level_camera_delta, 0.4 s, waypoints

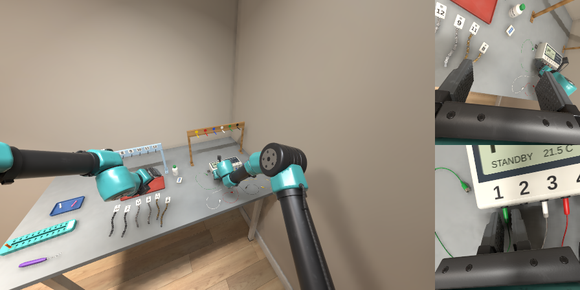R 5 695 720, -20 83 52, 93 -1 37, 15. L -297 456 442, 2 68 73, 74 -50 45, 94. Camera 723, 0 53 85, 100 0 0

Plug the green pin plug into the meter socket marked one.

R501491497 L500500500
